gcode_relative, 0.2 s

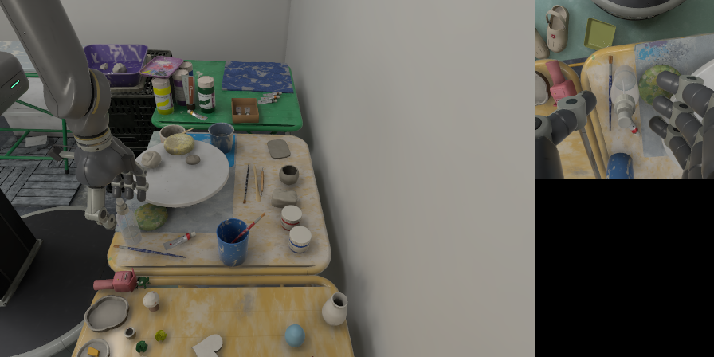R 405 -103 701, 0 0 -100, 18 98 0, 66, tips 0 -45 176, 30 43 178, 0 43 178, -30 43 178. Camera 685 -603 1254, 7 73 -68, 100 -4 6

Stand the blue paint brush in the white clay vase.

G91 G1 X-1.0 Y-1.5 Z-20.8 A0.0 B0.3 C0.0 S66.2
